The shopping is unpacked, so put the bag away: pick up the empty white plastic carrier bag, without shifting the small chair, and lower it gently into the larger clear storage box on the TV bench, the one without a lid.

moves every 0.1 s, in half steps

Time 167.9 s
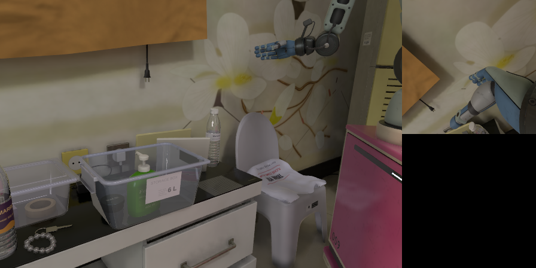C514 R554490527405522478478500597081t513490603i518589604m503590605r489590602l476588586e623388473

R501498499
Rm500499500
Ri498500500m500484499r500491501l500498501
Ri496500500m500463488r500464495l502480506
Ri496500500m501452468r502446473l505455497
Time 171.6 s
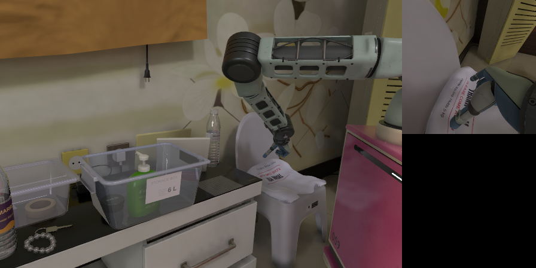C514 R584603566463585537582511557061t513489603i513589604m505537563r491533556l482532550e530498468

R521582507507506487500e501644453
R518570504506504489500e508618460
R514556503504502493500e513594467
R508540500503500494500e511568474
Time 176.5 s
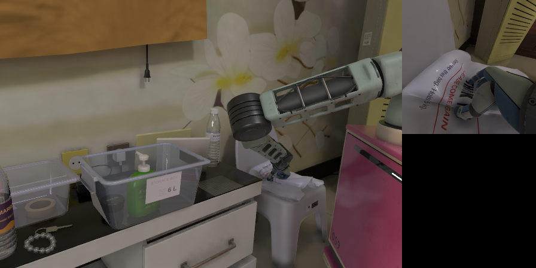C514 R589631568472586542584500554037t514507604i513577605m505537563r491533556l482532550e535539455

Rt499504500i500492500
hold
Ri500493500
Rt499504500i500493500
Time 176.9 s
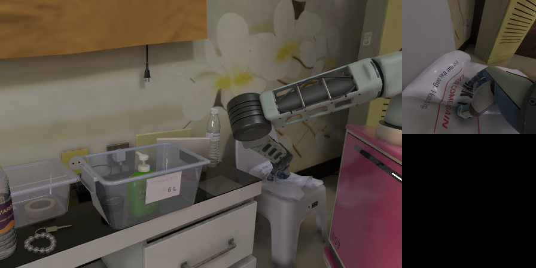C514 R589631568472586542584500554033t514509604i513571605m505537563r491533556l482532550e535539455

Rt499504500
Rt499505500i500495500
Ri499495500
Ri499495500
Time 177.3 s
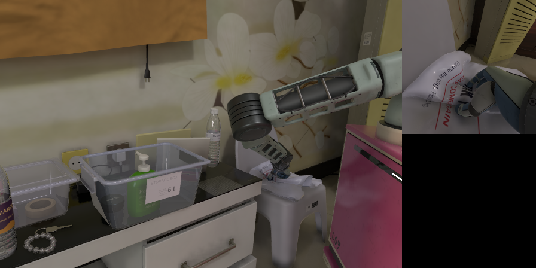C514 R589631568472586542584500554028t514511604i513567605m505537563r491533556l482532550e535539455

Rt498505500
Ri500496500
Ri500495500
Rt499505500
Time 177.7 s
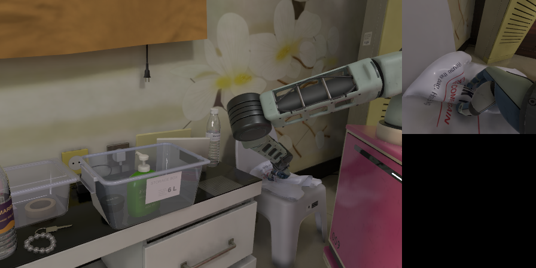C514 R589631568472586542584500554024t514513605i513563605m505537563r491533556l482532550e535539455

hold
Rt499505500i500496500
Rt499505500
Rt499505500i500496500
Rt498505499i499496500
Rt498506499i499496500
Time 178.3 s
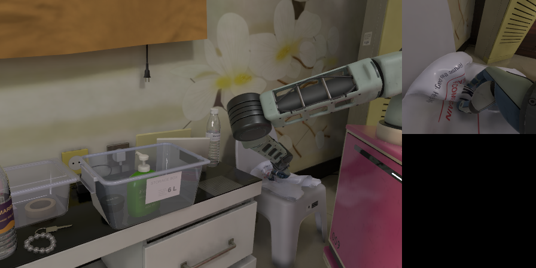C514 R589630568472586542584500554019t514517605i513560605m505537563r491533556l482532550e535539455

Ri499495500
Ri500495500
Rt499504500i500494500
Rt499504500i501494500
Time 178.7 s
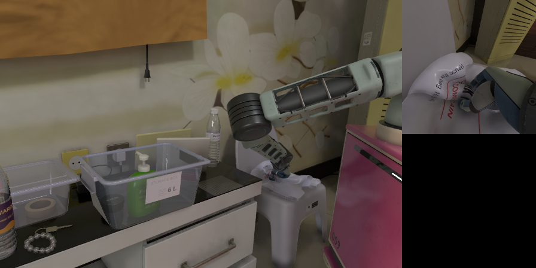C514 R589630568472586543584500554014t514521604i513557606m505537562r491533556l482532550e535539455

Rt499504500i501493500
Rt499505500i501493500
Rt499506500i500493500
Ri501492499
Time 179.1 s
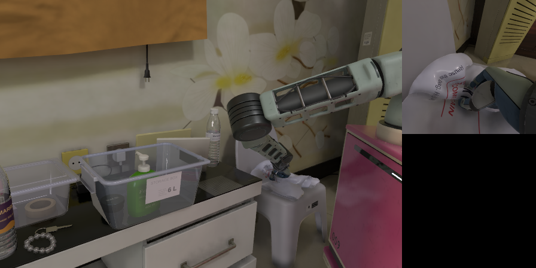C514 R589630568472586543584500554008t514523605i513551607m505537562r491533556l482532550e535539455

Rt499507500i501491499
Rt499508499i501491498
Rt499509499i501492498
Rt499503499i501492498
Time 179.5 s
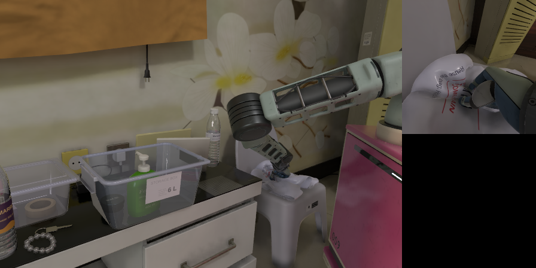C514 R589630568472586542584500554002t514526606i514545606m505537562r491533556l482532550e535539455

Rt499510497i501492497r500501499
Rt500519493i503483493m500500497r500500498l501500498
Rt501527489i504477488r500500497
hold
Rm500500497r500500498l501500498
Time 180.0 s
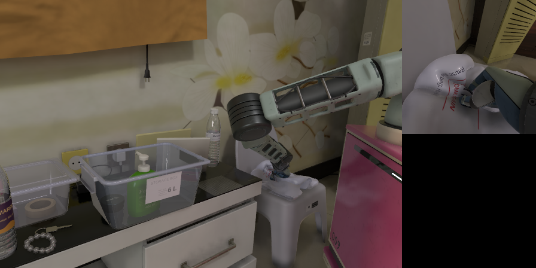C514 R589631568472586542584501554000t515528605i514542605m505537560r491533554l482533549e535539455

Rr500500498
Rm500500497r500500498l501500498
Rm500500497r500500498l500500498
Rr500500498l500500498
Rm500500498r500500498l500500498
Rm500500498r500500498
Rr500501498l500501499
Rm500501498l500501499
R500498500
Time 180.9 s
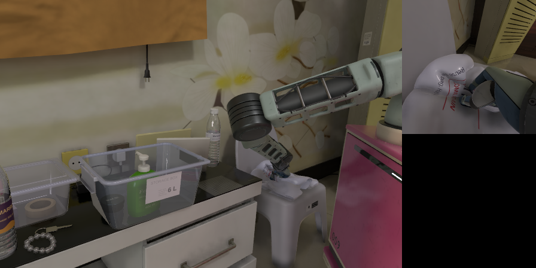C514 R589631568472586542584500554000t515528605i514543605m505537554r492534549l482533544e535539455

R500488500500498500500r500501499l500501499
R500476500
R500460500500496500500
R501444499500492500500r500501499l500501499
